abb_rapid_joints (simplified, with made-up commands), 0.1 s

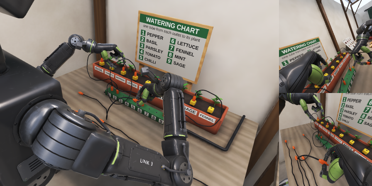R joints 43 35 -29 103 78 -83 19, 463 -103 166, -34 40 -85, 82 57 -6, 5, tips 18 29 106, 21 52 108, 7 45 63, -10 42 56, -22 41 51. L joints 41 28 -18 104 73 -60 -5, 546 76 265, 22 -60 -77, -63 51 -58, 23, tips 15 -21 124, 15 -73 125, 6 -44 75, -10 -40 66, -22 -39 59. Torso joints 414. Base. Camera -97 -470 664, 70 45 -56, 58 -81 8
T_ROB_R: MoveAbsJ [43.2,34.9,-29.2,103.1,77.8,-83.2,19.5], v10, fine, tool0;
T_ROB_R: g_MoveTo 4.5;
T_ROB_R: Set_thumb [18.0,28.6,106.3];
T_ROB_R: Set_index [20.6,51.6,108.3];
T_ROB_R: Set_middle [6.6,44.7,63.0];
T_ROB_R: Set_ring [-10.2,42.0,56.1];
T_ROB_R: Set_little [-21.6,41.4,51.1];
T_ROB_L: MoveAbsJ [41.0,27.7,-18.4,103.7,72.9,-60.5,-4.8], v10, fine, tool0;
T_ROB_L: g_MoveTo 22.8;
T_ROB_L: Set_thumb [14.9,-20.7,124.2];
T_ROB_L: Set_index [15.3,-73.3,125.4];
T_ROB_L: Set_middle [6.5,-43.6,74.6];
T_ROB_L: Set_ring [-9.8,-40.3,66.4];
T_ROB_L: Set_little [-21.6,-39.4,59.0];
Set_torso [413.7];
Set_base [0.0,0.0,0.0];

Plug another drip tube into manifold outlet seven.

T_ROB_R: MoveAbsJ [46.9,28.3,-30.6,98.3,82.3,-84.3,18.0], v400, fine, tool0;
T_ROB_R: g_MoveTo 0.0;
T_ROB_R: Set_thumb [19.0,30.6,104.3];
T_ROB_R: Set_index [21.6,42.6,101.3];
T_ROB_R: Set_middle [6.6,44.8,62.9];
T_ROB_R: Set_ring [-10.4,42.2,55.6];
T_ROB_R: Set_little [-20.9,40.6,52.0];
T_ROB_L: MoveAbsJ [36.0,26.7,-16.4,105.2,82.5,-58.1,-16.4], v200, fine, tool0;
T_ROB_L: g_MoveTo 22.6;
T_ROB_L: Set_thumb [14.8,-20.4,124.2];
T_ROB_L: Set_index [15.2,-73.0,125.4];
T_ROB_L: Set_middle [6.4,-43.8,73.8];
T_ROB_L: Set_ring [-9.8,-40.5,65.6];
T_ROB_L: Set_little [-21.3,-39.5,58.7];
Set_base [0.1,0.0,0.0];
